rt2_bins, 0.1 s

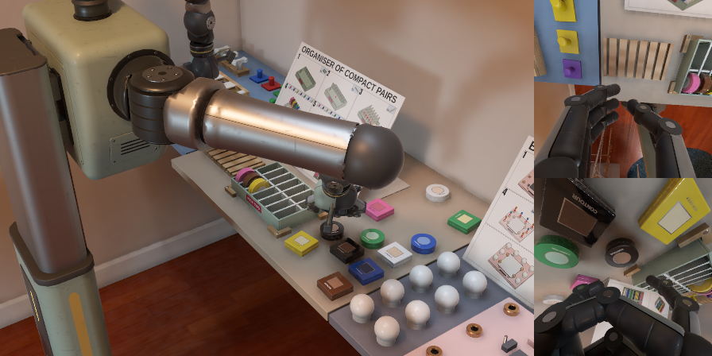R 483 -162 64, 32 45 -84, -75 66 7, 59, tips 0 -36 138, 23 -44 48, 0 41 146, -23 -45 45. L 405 292 167, 0 0 -100, 1 -100 0, 10, tips 0 15 145, 23 -13 147, 0 -13 147, -23 -13 146. Base. Camera -323 -1212 1020, 43 72 -55, 85 -53 -3

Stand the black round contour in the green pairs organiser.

0 125 126 120 128 128 130 135 128 128 128 128 128 128 128 128 128 128 128 128 128 128 128 128 128 128 235 128 128 128 128 128 128 128 128 128 128 128 128 128 128 128
